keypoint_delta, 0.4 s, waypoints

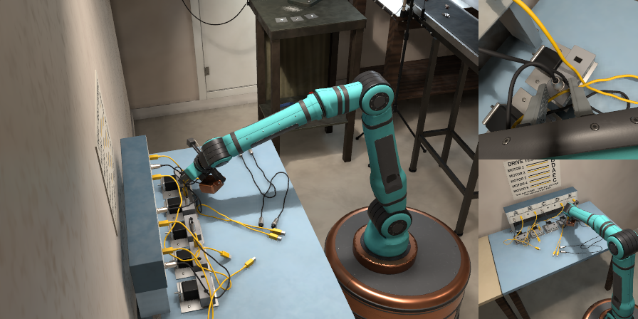R -246 1213 1556, -57 74 36, 54 1 84, 31. Base. Camera 1283, -2 59 81, 100 4 0

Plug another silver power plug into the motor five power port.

R529423475491495479507520475 B500500500
